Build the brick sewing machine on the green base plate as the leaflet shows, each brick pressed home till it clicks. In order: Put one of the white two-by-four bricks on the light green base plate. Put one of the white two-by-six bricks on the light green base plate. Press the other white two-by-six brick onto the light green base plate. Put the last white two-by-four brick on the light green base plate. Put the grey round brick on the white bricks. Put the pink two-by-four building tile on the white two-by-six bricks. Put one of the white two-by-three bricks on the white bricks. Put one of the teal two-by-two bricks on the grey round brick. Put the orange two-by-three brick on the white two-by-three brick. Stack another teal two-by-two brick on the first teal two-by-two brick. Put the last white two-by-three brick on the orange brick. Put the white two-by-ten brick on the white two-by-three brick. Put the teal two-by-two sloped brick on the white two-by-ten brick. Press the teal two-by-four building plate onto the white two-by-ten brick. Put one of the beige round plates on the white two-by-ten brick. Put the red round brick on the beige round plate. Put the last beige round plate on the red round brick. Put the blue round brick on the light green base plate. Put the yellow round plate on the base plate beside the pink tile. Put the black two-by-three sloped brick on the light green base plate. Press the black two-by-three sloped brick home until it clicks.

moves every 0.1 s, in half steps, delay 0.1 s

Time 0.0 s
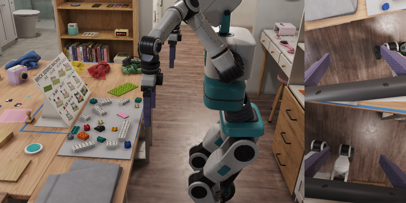C527 R529652674500600500513500599128e576563728 L497643508500600500513500599128e533556571

hold
B500500502
B500500509
B500500518
B500500526
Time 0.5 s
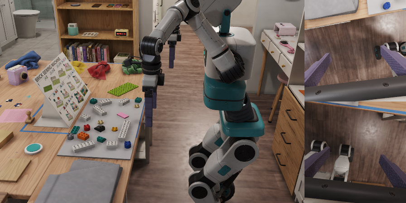C527 R527652672500600500510500599128e573563728 L500643505500600500510500599128e535556569

L502500499 B500500534
R499500498 L502500499 B500500542
B500500550
B500500557
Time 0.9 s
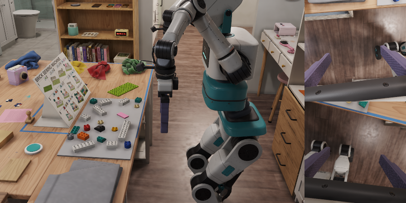C527 R522652664500600500500500600128e563563725 L512643496500600500500500600128e539556564

L502500499 B500500563
L502500499 B500500568
B500500572
B500500576
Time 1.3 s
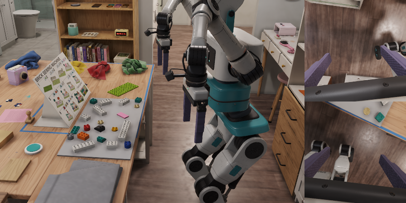C527 R512652645500600500477500597128e537563712 L541643479500600500477500597128e553556550

B500500578
B500500580
B500500581
B500500582
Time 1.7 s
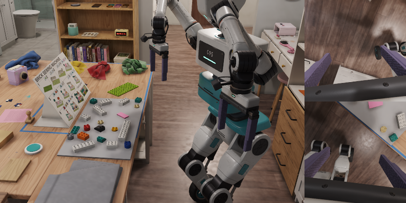C527 R507652623500600500455500589128e515563694 L575643468500600500454500589128e569556541

B500500581
B500500578
B500500575
B500500571
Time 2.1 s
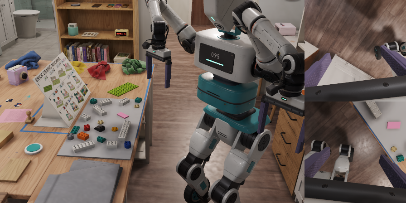C527 R508652601500600500435500576128e499563672 L611643467500600500435500576128e588556535

B500500567
B500500561
B500500555
B500500548
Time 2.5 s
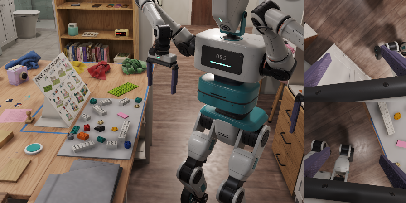C527 R512652583500600500422500562128e489563651 L638643471500600500421500562128e603556534

B500500541
B500500533
L497500500 B500500524
B500500515
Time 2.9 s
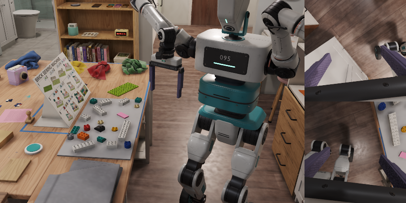C527 R515652575500600500416500554128e487563642 L652643476500600500416500554128e610556535

R498500501 L497500500 B500500507
B503500496
B510500483
B519500469
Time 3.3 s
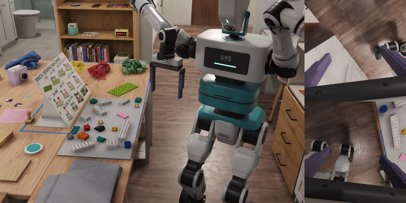C527 R514652574500600500416500554128e485563640 L651643474500600500416500554128e609556534

R497502500 L495500496 B527499456
B533498444
B538497436
L497500500 B541497430
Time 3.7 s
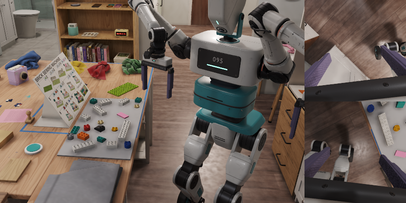C527 R501652577500600500426500567128e483563647 L619643457500600500426500567128e588556522

B543497427
B543498427
B541498430
B537497435
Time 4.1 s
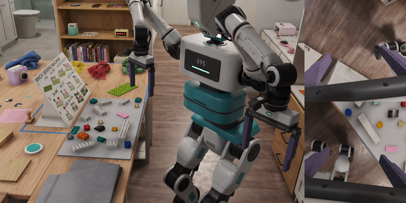C527 R484652585500600500442500582128e482563657 L572643441500600500442500582128e556556512

B533498444
B527499455
L504500499 B519499467
B511499481
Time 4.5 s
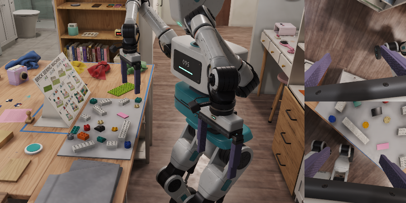C527 R473652592500600500455500589128e482563664 L541643437501600500455500589128e535556510

hold
R502498499 L504500499
hold
L500500500
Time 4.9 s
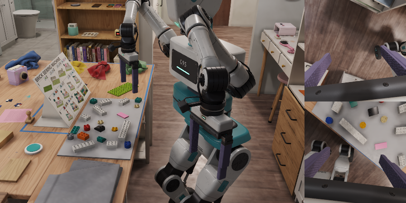C527 R473652593500600500455500590128e482563664 L539643437500600500455500590128e534556510

hold
hold
hold
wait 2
R500500500499502498500
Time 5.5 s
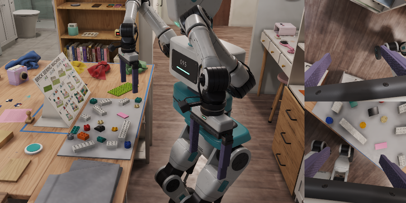C527 R473652593500600500456500590128e482563664 L539643437500600500455500590128e534556510

R502500499496504498500e505500506
R504500499495506496500e509498508
R504500499494506495500e511498512
R503502498490508493500e512500516
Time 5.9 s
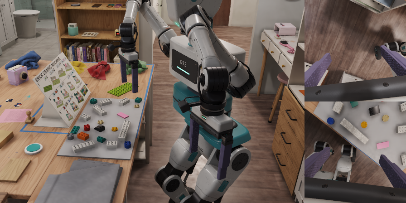C527 R474652592503600496459505591128e483563666 L539643437500600500455500590128e534556510

R505500496488512491500e516500521
R505498494486514491500e518502521
R504496492482516489500e522504526
R502494489479518488500e523504528
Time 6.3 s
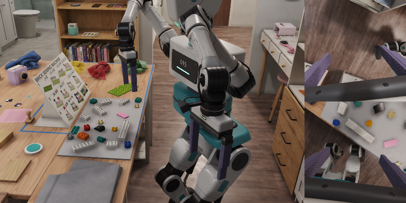C527 R475652591509598484469518594128e487563671 L539643437500600500455500590128e534556510

R501492484479520488500e523504530
R498488481476522488500e526508531
R493484480470524487500e529512535
R486480478468528487500e531514537
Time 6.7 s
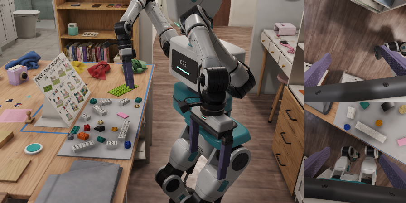C527 R474649587513592464488538592128e493565678 L539643437500600500455500590128e534556510

R482476476466530488500e529516538
R475472477464532489500e529520538
R468468477462534489500e531524537
R458466481462536489500e529530538
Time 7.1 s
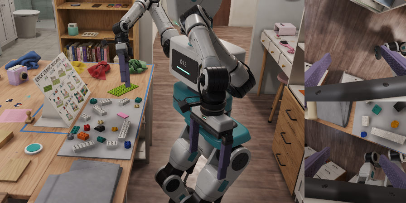C527 R469644583510580440510559580128e498568684 L539643437500600500455500590128e534556510

R451462485460538490500e528532537
R446462491459540489500e527534535
R439466499460542487500e524538535
R429470509462546483500e521540532
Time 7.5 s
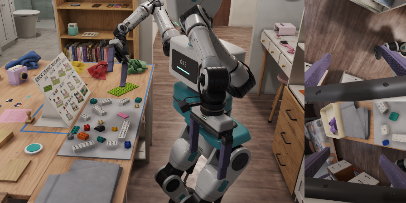C527 R458636580495557418536578552128e504575693 L539643437500600500455500590128e534556510

R418476522462556476500e525534526
R405490544463570465500e528524521
R394510572465582451500e532514516
R394536602469588443500e534506512
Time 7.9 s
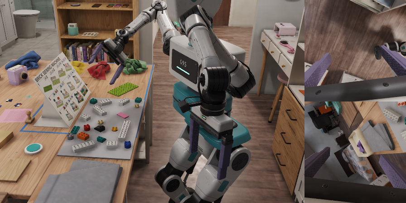C527 R436633590459536416571571496128e511584699 L539643437500600500455500590128e534556510

R407562628471592439500
R431584647475594437500e539502508
R463604661478594434500e539502505
R499616661478592431500e539502505
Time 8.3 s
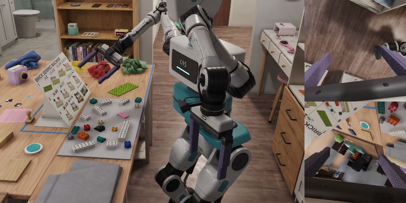C527 R422647617432546443573533440128e517585701 L539643437500600500455500590128e534556510

R529612654477590432500e539504505
R548596639473590435500e538504504
R557572622468592441500e540500503
R560548605463592448500e542500499
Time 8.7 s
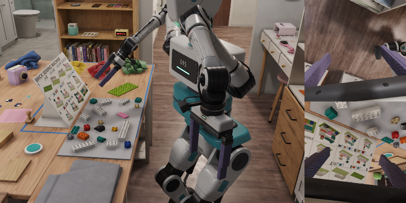C527 R431671651437575480513485402128e528586702 L539643437500600500455500590128e534556510

R561528587461592455500e543500497
R563516567460590457500e540502497
R567512549459586459500e537508499
R570518530463576458500e529522505
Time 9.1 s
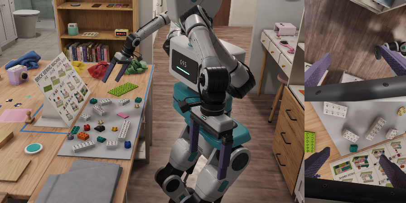C527 R443676665453588491450465421128e536586702 L539643437500600500455500590128e534556510

R563526507474552459500e507538512
R548532491488522464500e482552519
R529532485500496470500e461558522
R518532487506480475500e453560521
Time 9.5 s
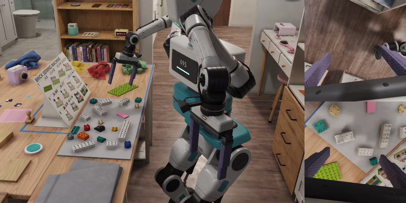C527 R456682666476596488420473446128e538594704 L539643437500600500455500590128e534556510

R509526488510474480500e448550514
R506518491512474486500e450542507
R502514493512476489500e455538504
R499510496510480490500e458530501
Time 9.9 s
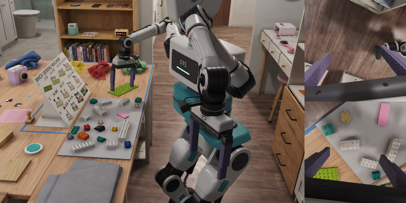C527 R458687663491599492429488431128e528605708 L539643437500600500455500590128e534556510

R498506497510484490500e460526500
R496502498510486493500
R499500498506488495500e475514497
R500500500505492496500
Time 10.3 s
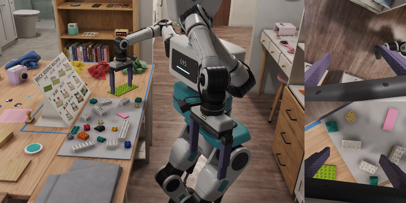C527 R457688663498600498437497422128e519611708 L539643437500600500455500590128e534555510

R498500501503496498500
R498500501502498499500
hold
hold
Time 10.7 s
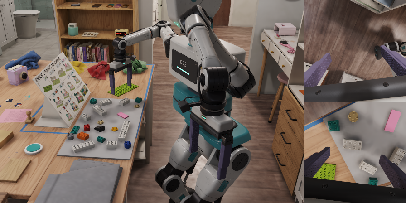C527 R457688663500600500440500420128e517612707 L539643437500600500455500590128e534556510

R503506500500500500460
R507512502500500500460
R510518503500500500460
R510526503
R507530502500498500460
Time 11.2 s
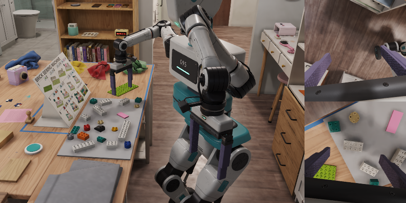C527 R459691663500600500440500420107e518611708 L539643437500600500455500590128e534556510

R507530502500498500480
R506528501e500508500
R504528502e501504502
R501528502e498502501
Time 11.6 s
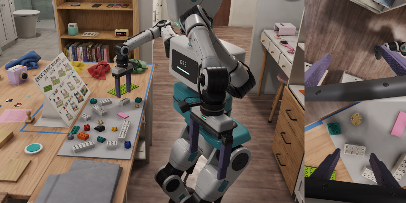C527 R460698664500600500440500420076e518612708 L539643437500600500455500590128e534556510

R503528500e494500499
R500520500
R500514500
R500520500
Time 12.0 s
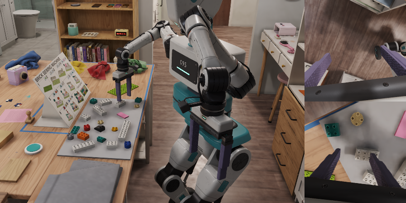C527 R460703664500600500440500420076e517612707 L539643437500600500455500590128e534556510

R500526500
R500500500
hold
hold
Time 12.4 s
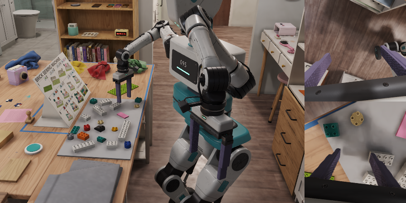C527 R460704664500600500440500420076e516612707 L539643437500600500455500590128e534556510

hold
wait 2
R500490500500500500460
R499480498500500500460
R492476489500500500460
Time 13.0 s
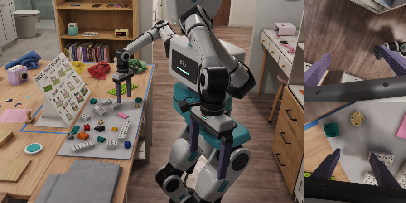C527 R460704664500600500440500420076e516612707 L539643437500600500455500590128e534556510

R479478476
R461484455500498500460
R447490437500498500460
R455500444
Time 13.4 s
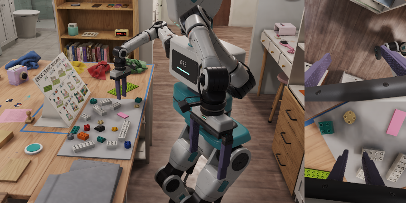C527 R454699657500600500441500419036e505614705 L539643437500600500455500590128e534556510

R472508463
R488506484
hold
hold
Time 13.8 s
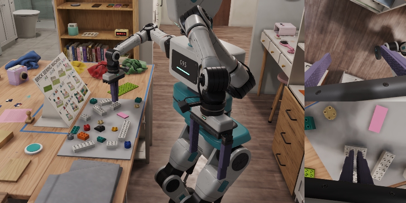C527 R449700650500600500441500419000e499615703 L539643437500600500455500590128e534556510

hold
hold
R500504500500500500540
R500504500500500500540
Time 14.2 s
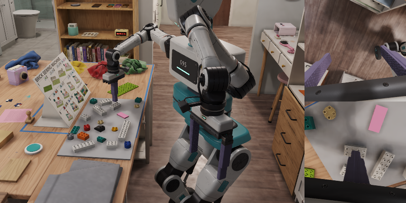C527 R449700650500600500441500419000e499615703 L539643437500600500455500590128e534556510

R498504501500500500540
R498504501500500500540
R500506500500498500540
R500506500500498500540
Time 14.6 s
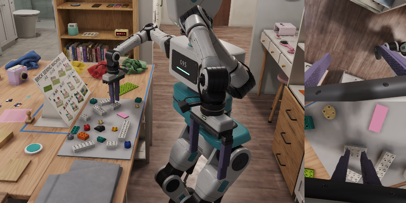C527 R448701650500600500442500419047e499615703 L539643437500600500455500590128e534556510

R500504500500500500529
R500504500
R500506500
R500506500
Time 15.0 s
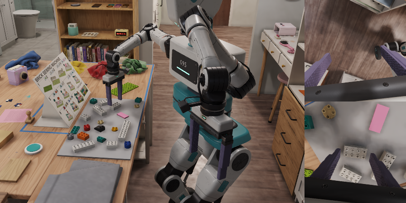C527 R448702650500600500442500419076e499615703 L539643437500600500455500590128e534556510

R500508500
R500512500
R501520502
R500526500
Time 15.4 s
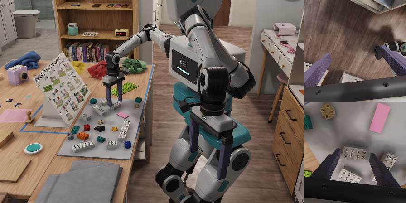C527 R448705650500600500442500419076e498615702 L539643437500600500455500590128e534556510

R500522500
R500514500
R500508500
hold
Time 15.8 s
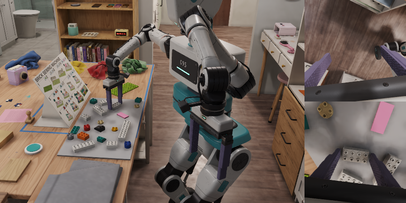C527 R448708650500600500442500419076e497616702 L539643437500600500455500590128e534556510

hold
R500498500500500500460
R500498500500500500460
R500500500500500500460
hold
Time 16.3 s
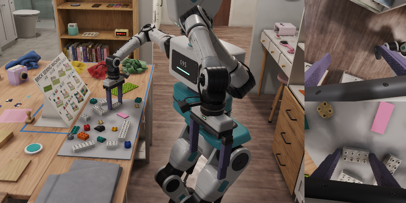C527 R448708650500600500442500419076e497616702 L539643437500600500455500590128e534556510

R500500500500500500460
R500500500500500500490
R500500500500500500490
R500500500500500500490
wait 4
R500488503
R499474508500502500500
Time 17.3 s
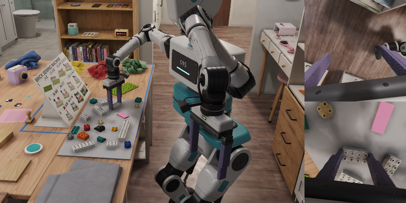C527 R448708650500600500442500419063e497615702 L539643437500600500455500590128e534556510

R498464524500510500500
R495464536500520500500
R494474542500528500500
R493482540500534500500e524502509
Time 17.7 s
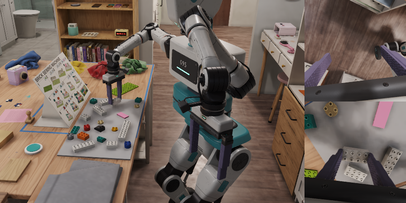C527 R448701656500600500433499425063e503614704 L539643437500600500455500590128e534556510

R495486539502536499500
R495490539502536499500
R496494541500536500500
R495494539501536502500
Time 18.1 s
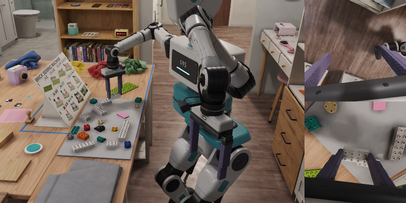C527 R447698665500600500416500446063e508614706 L539643437500600500455500590128e534556510

R493494540501536502500
R494496542500536500500
R494498542500536500500
R496500541500536500500
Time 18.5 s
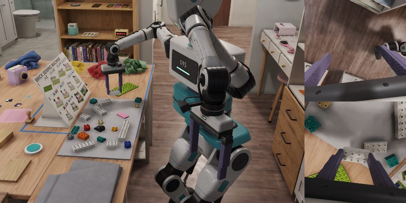C527 R445697674500600500404500471063e511613707 L539643437500600500455500590128e534556510

R496500541500536500500e512504503
R496502541502536499500e512506503
R493502540501536502500
R493504540501536502500
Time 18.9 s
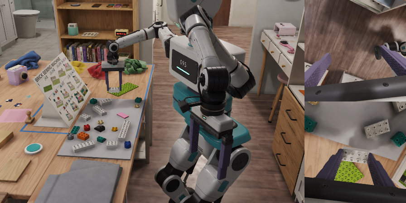C527 R444697681500600500400500495063e513613707 L539643437500600500455500590128e534556510

R495504539500536500500
R496506541500536500500
R494506542500536500500
R493508540500536500500
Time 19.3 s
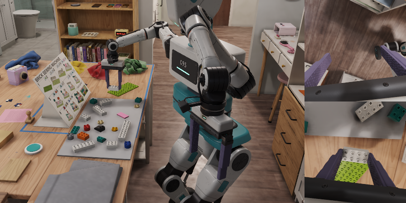C527 R443698691500600500403500526063e515613707 L539643437500600500455500590128e534556510

R493510538500536500500
R496514538500536500500
R495518539503536500500
R493522538503534500500
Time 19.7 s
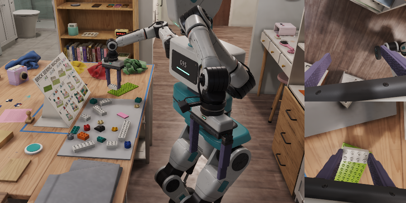C527 R442700699500600500413500549063e514613707 L539643437500600500455500590128e534556510

R496524528500520500500
R498524517
R499516508500502500500
hold
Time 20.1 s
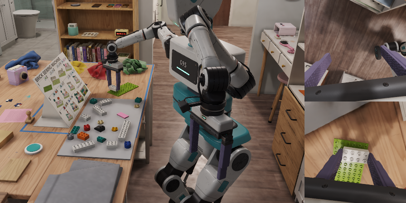C527 R441706705500600500422500562063e512613707 L539643437500600500455500590128e534556510

hold
hold
R503504500
R504508502
